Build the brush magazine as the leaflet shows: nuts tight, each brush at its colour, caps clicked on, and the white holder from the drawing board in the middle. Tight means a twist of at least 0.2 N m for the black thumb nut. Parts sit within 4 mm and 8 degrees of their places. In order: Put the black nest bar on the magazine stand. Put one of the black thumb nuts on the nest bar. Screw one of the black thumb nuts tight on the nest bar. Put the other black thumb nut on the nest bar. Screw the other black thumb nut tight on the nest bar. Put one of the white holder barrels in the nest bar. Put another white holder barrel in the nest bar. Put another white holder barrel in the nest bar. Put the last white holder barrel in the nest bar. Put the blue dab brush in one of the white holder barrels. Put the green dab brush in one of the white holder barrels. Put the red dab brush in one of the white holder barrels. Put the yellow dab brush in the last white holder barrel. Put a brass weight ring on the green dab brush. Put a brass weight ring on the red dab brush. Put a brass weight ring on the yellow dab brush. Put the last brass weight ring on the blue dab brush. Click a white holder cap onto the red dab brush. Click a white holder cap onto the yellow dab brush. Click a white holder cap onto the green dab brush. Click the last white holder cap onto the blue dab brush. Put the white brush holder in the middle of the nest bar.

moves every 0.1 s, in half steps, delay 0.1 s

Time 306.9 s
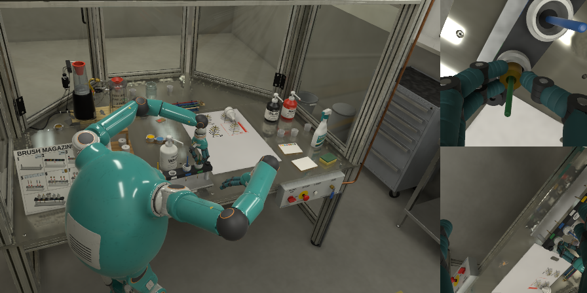C535 R548746516469591527414461533126t500425646i512574647m488574647e534698433 L507794628503600498417503556013t500515644i512486645m488484646e433719624

Lt500501500i500501500m500501500
Lt500502500i500498500m500499500
L500498500t500502500i500497500m500497500
Lt500503500i500496500m500496500
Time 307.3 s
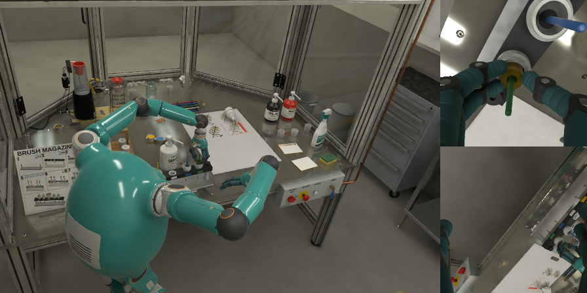C535 R548746516469591527414461533126t500425646i512574647m488574647e534698433 L507794628503600498417503556016t500518644i512485646m488483646e433719624

Lt500505500i500493500m500495500
Lt500505501i500494501
Lt500504501i500495501
L500498500
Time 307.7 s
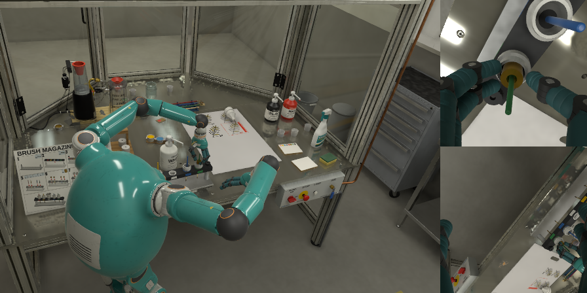C535 R548746516469591527414461533126t500425646i512574647m488574647e534698433 L507794628503600498417503556027t500523645i512478646m488478646e433719624

L500484500t500502500
L500468500i500499500m500499500
L500448500t500501500
L496432501499500498500
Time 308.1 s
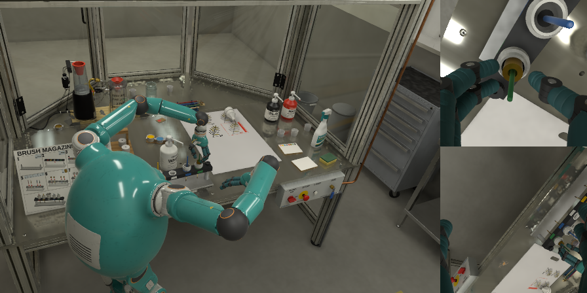C535 R548746516469591527414461533126t500425646i512574647m488574647e534698433 L507787628503600498417503556030t500524645i512477646m488477646e432716624

L486426509496498495500
L473428519491498490500t500503500i500497500m500497500
L455432535486496481500
L440434549479494475500
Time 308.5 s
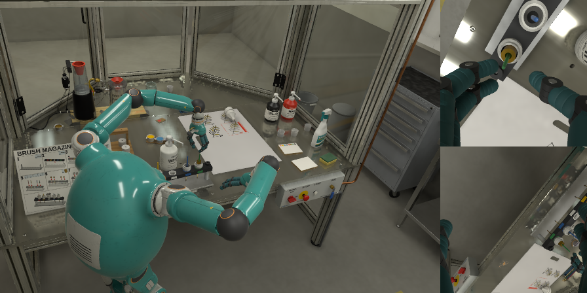C535 R549746516469591527414461533126t500425646i512574647m488574647e534698433 L502771632511599493417513554034t500526645i512475647m488475646e421709628

L431434553476494472500
L429436554476494472500
L430436552477496474500
L432440549476496476500
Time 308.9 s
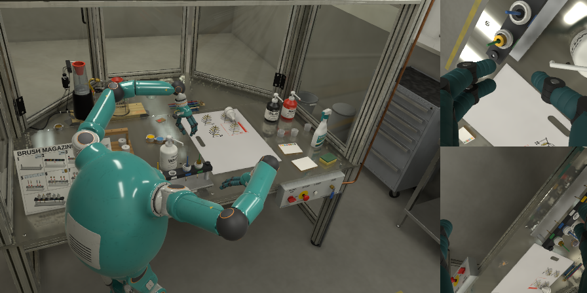C535 R548746516469591527414461533126t500425646i512574647m488574647e534698433 L487757644532592477420539546036t500527645i512474647m488474646e397709634

L427452542479496479500
L420470532485496486500
L414492515492496494500
L411510503496496501500
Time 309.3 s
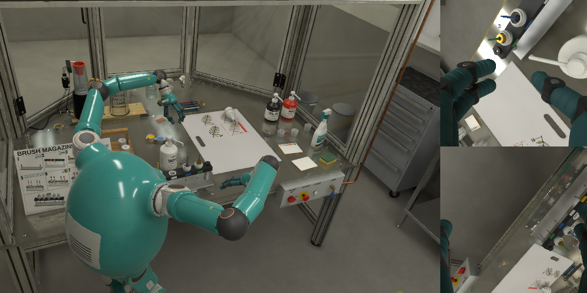C535 R548746516469591527414461533126t500425646i512574647m488574647e534698433 L470750650543584468424553538036t500527645i512474647m488474646e380711634

L406526494500498506500
L402532489503498510500
L400536488504498511500
L402534489504498511500
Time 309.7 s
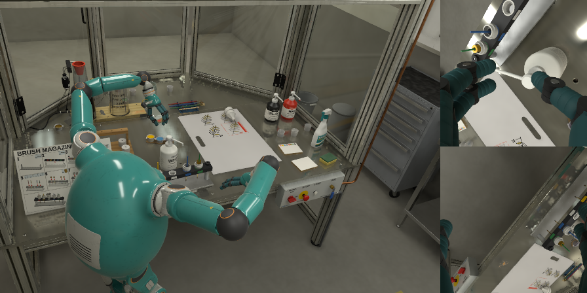C535 R548746516469591527414461533126t500425646i512574647m488574647e534698433 L448756649539587470420548537036t500527645i512474647m488474646e361711629

L402534489503498510500
L402534489503498510500
L401534487504500511500
L401534487504500511500
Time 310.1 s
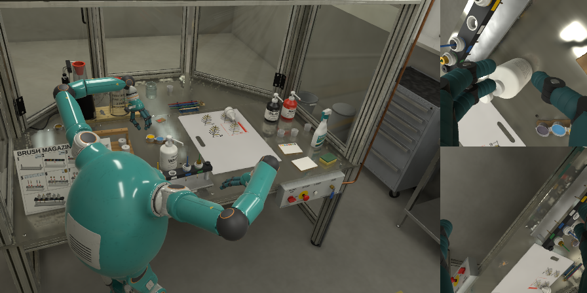C535 R548746516469591527414461533126t500425646i512574647m488574647e534698433 L429763647534590473417542537036t500527645i512474647m488474646e349711623

L402534489503498510500
L402534489503498510500
L402534489504498511500
L402534489504498511500
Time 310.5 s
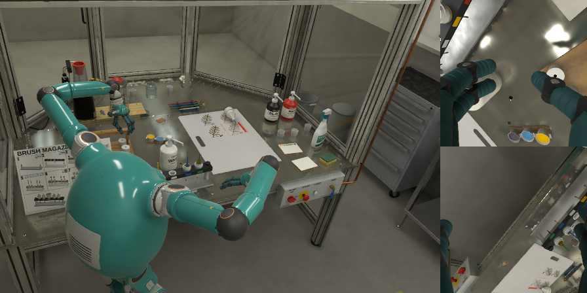C535 R548746516469591527414461533126t500425646i512574647m488574647e534698433 L405771644526594477413534537036t500527645i512474647m488474646e333710609

L402534489503498510500
L402536489505498509500
L402534489506498511500
L401534487504498511500e470494446
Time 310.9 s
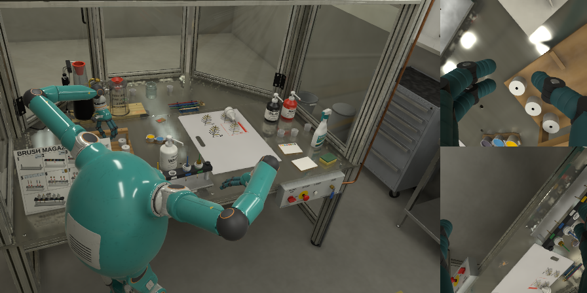C535 R548746516469591527414461533126t500425646i512574647m488574647e534698433 L383779641520596480411526537036t500527645i512474647m488474646e325707597

L402534489505498509500
L404534489505498509500
L401534487504496511500
L402534489506496511500
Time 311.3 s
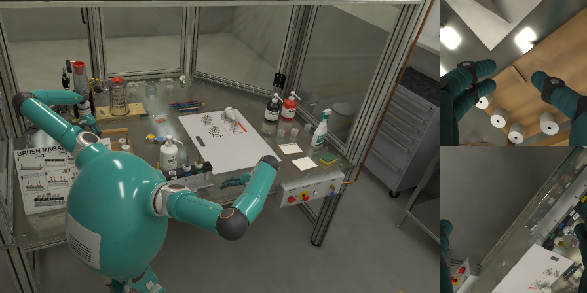C535 R548746516469591527414461533126t500425646i512574647m488574647e534698433 L361787639513598483408518535036t500527645i512474647m488474646e320705586

L402534489506498511500e488494462
L402534489505498509500e490496468
L403534491505498509500e493496473
L402536489506498511500e495496478
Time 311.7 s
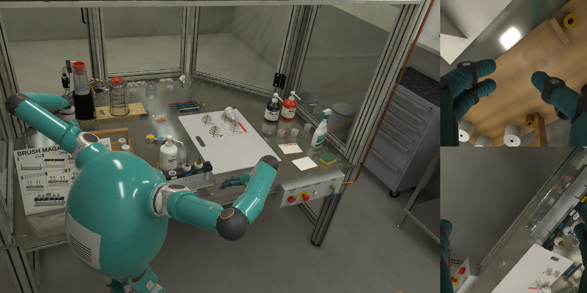C535 R548746516469591527414461533126t500425646i512574647m488574647e534698433 L339794636507599487407511534036t500527645i512474647m488474646e318704579

L402536489506498511500e496496482
L404532489505496509500e496498487
L412530488505496509500e498500492
L426526492505498509500e499502496
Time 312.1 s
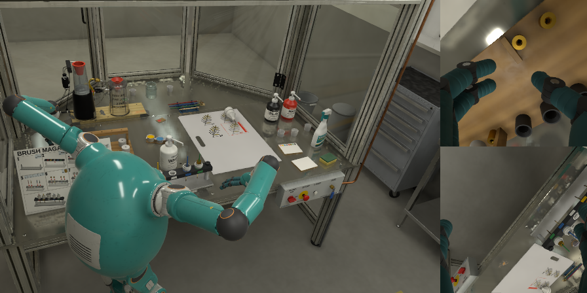C535 R548746516469591527414461533126t500425646i512574647m488574647e534698433 L321801634501600490406504533036t500527645i512474647m488474646e317703576

L448518496
L470510497501500504500
L487504498
hold
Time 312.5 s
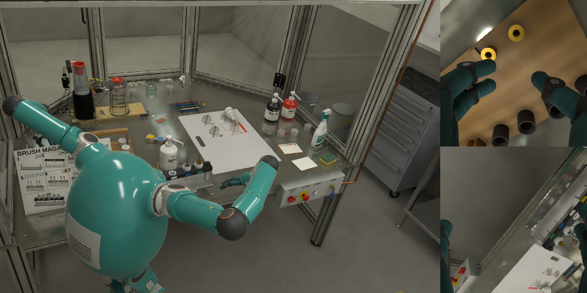C535 R548746516469591527414461533126t500425646i512574647m488574647e534698433 L310804633497600492405500532036t500527645i512474647m488474646e317704576

hold
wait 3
L500498500
hold
hold
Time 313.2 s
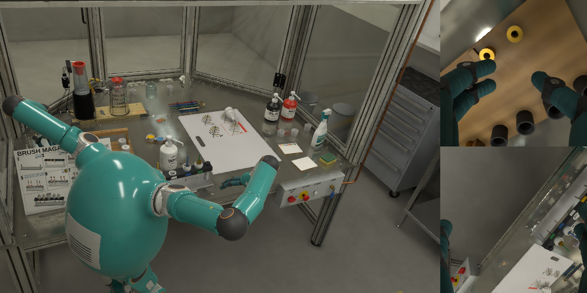C535 R548746516469591527414461533126t500425646i512574647m488574647e534698433 L310804633497600492405500532036t500527645i512474647m488474646e317704576

hold
L497510490
L494522481
L490536468
L487548460502498499500
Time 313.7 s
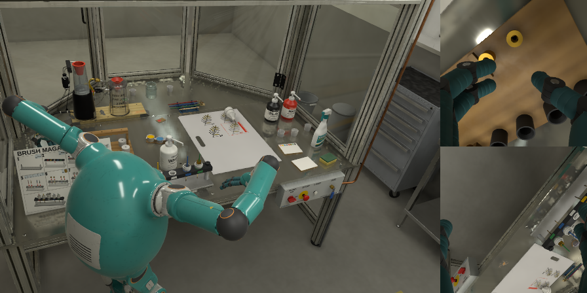C535 R548746516469591527414461533126t500425646i512574647m488574647e534698433 L309807630497600492405500532036t500527645i512474647m488474646e317704575

L488554468
L492552482e499514515
L497544490
L499534496
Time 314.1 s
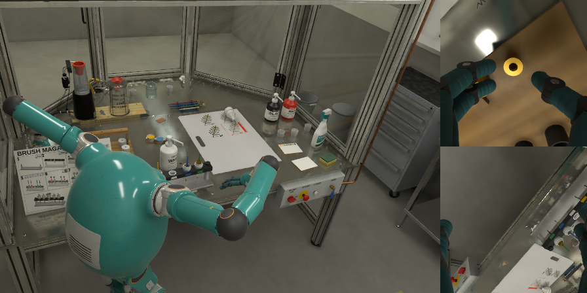C535 R548746516469591527414461533126t500425646i512574647m488574647e534698433 L307818624497600493405500532036t500527645i512474647m488474646e317706578

L499522498e505502523
L500512500t500496500i500504500m500503500e506498519
L500506500t500489500i500511500m500511500e504498511
Lt500489500i500511500
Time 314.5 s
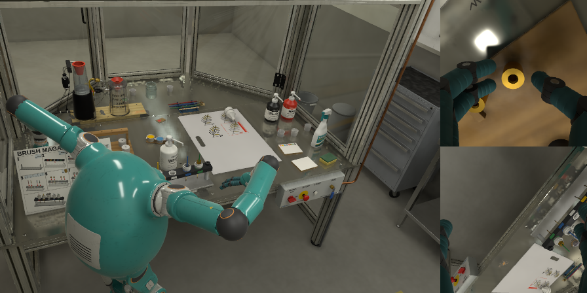C535 R548746516469591527414461533126t500425646i512574647m488574647e534698433 L307823624497600493405500532035t500527645i512474647m488474646e318706582

Lt500496499i500503499m500503499
Lt500486495i500511496m500510497
Lt500478490i500518493m500517494
Lt500473486i500522491m500522491
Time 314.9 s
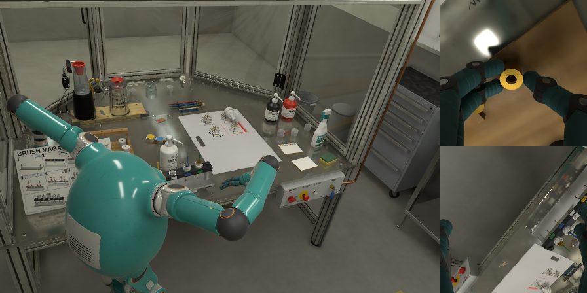C535 R548746516469591527414461533126t500425646i512574647m488574647e534698433 L307823624497600493405500532015t500516644i512484645m488483646e318706582

Li500521491m500523490
L500494500t500476487i500516493
L500484500t500482492i500509497m500520493
L502468499t500487495i500504499m500516494
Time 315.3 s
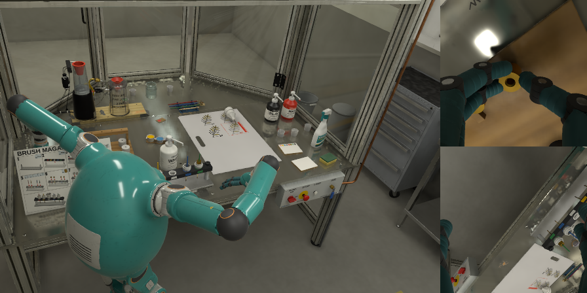C535 R548746516469591527414461533126t500425646i512574647m488574647e534698433 L307822624497600493405500532010t500513643i512490644m488483646e318705581

L511454503500502500500t500488495i500503499m500516494
L538452509500506500500
L570456515498510501500i500505498
L588462520498512501500t500486494i500507498m500518493
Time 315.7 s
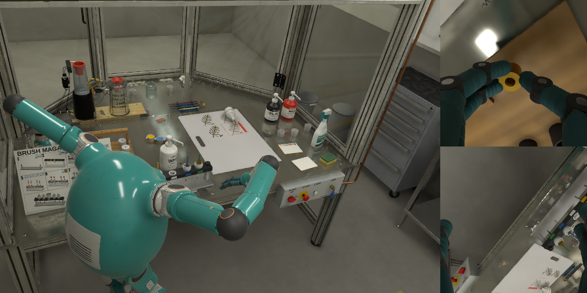C535 R548746516469591527414461533126t500425646i512574647m488574647e534698433 L311814625497600493406500534011t500514644i512489645m488482646e318702576

L596464524498512501500e503498503
L600464523497512499500i500506498
L600462523499512498500t500487495i500505498m500517494
L598462523500512500500t500488495i500504498m500514495
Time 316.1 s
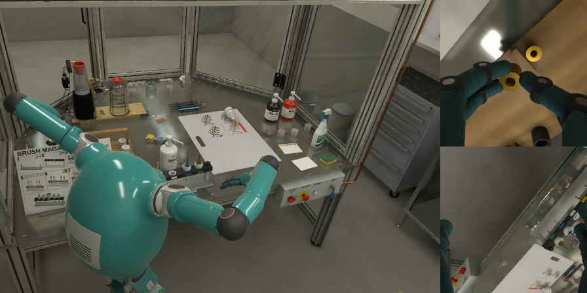C535 R548746516469591527414461533126t500425646i512574647m488574647e534698433 L334805630496600492410500543011t500514644i512490645m488483646e319701578

L600464523498512501500t500489496i500503499
L600464523497514499500t500490496m500513495
L598464523497514499500i500502499
L598464523497512499500t500491496
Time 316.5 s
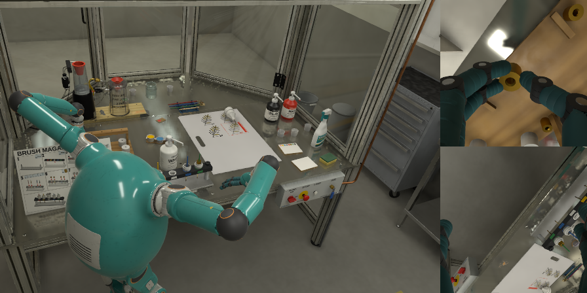C535 R548746516469591527414461533126t500425646i512574647m488574647e534698433 L356797635495600492414500552011t500514644i512489645m488483646e321703588

L600464523500512500500t500491497m500512496
L600464525500512500500i500502500
L598464523497512499500m500513495
L598466517497514499500i500501500
